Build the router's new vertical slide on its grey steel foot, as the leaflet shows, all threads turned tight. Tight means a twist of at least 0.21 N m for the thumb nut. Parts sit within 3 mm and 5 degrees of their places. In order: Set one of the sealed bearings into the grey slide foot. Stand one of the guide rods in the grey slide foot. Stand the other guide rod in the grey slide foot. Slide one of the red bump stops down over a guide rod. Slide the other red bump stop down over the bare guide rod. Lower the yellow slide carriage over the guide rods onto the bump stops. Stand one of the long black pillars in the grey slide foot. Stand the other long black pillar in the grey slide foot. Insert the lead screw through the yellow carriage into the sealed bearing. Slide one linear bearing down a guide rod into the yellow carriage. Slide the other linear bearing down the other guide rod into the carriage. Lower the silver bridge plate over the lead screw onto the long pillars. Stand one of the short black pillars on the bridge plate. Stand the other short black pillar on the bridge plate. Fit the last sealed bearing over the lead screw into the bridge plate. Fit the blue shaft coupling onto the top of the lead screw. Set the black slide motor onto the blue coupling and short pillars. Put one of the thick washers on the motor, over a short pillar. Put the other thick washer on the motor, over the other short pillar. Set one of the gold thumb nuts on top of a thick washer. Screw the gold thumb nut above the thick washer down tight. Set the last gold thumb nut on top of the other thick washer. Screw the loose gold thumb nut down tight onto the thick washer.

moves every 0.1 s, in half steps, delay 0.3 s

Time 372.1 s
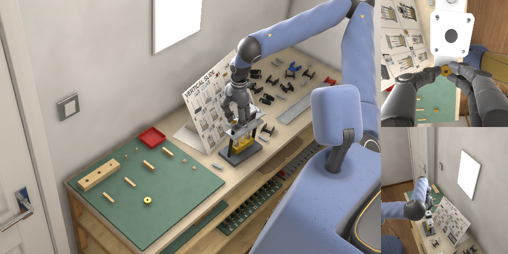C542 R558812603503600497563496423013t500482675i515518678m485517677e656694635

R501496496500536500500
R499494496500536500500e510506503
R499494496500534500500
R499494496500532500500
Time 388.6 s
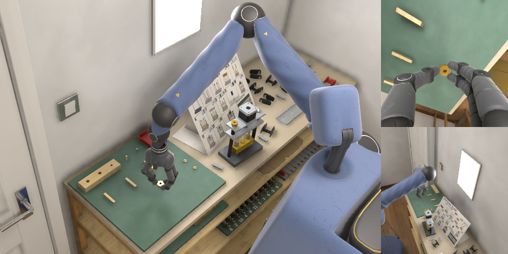C542 R490844551503600499595497469016t500478676i515516678m485517678e561700609

R571436553e598460529
R571436553e600464528
R571436553e603468525
R571436553501498498500e606470521
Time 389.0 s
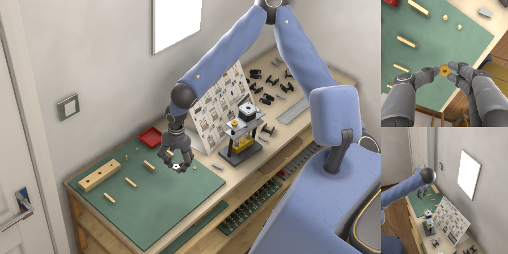C542 R504831562503600499595497470016t500478676i515516678m485517678e581691617

R571436553e607472517
R571436553e608474514
R571436553e609478510
R571436553e610484506
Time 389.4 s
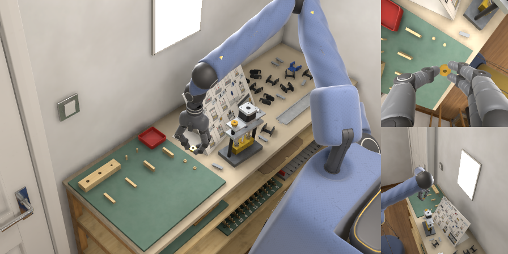C542 R520818575503600499596497471016t500478676i515516678m485517678e604683622

R572440556e609488503
R574444558e609494501
R576448559502498499500e607500501
R580454560e605506500
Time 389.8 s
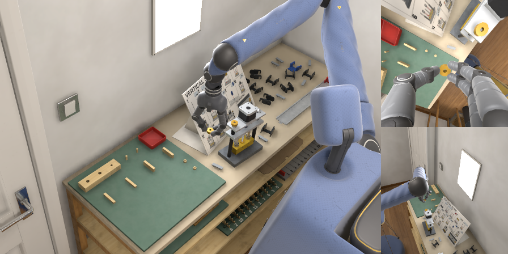C542 R536805587503600498596497471016t500478676i515516678m485517678e629678624

R581462562e603512500
R582470565501500498500e601522499
R584480565e597530500
R584490565e593536501
